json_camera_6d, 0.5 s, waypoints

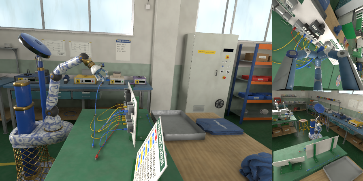R -236 -82 1307, 71 71 2, 18 -16 -97, 3, tips 0 -10 133, 8 4 130, -8 6 133. Base. Camera 647, 4 -97 -24
{"arm": {"position": [-0.236, -0.082, 1.307], "rotation": [0.683, -0.689, 0.242, 0.184, -0.157, -0.970], "gripper": 0.003, "thumb": [0.000, -0.010, 0.133], "index": [0.008, 0.004, 0.130], "middle": [-0.008, 0.006, 0.133]}, "base": [0.000, 0.000, 0.000]}

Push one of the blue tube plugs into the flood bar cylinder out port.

{"arm": {"position": [-0.221, 0.018, 1.412], "rotation": [0.681, -0.665, 0.307, 0.317, -0.111, -0.942], "gripper": 0.000, "thumb": [0.000, -0.006, 0.131], "index": [0.006, 0.004, 0.130], "middle": [-0.004, 0.003, 0.130]}, "base": [0.000, 0.000, 0.000]}
